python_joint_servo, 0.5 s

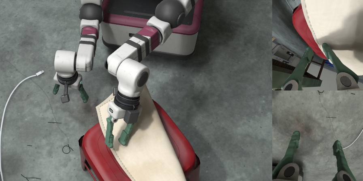R joints 31 0 77 -3 -105 13, 493 -228 138, 4 -8 -100, -8 -99 7, 100. L joints 76 -11 29 -3 -62 -108, 704 2 328, 61 -13 -78, -49 72 -50, 30. Torso joints 96. Camera 1052 140 1297, -47 -10 -88, -20 98 -1
right.servo_j([0.547, -0.005, 1.343, -0.048, -1.833, 0.220])
right.gripper.move(0.100)
left.servo_j([1.320, -0.188, 0.510, -0.046, -1.075, -1.889])
left.gripper.move(0.030)
torso.move(0.096)

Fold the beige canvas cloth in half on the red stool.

right.servo_j([0.548, -0.006, 1.342, -0.049, -1.832, 0.219])
left.servo_j([1.378, -0.101, 0.589, 0.091, -1.417, -1.424])
left.gripper.move(0.077)
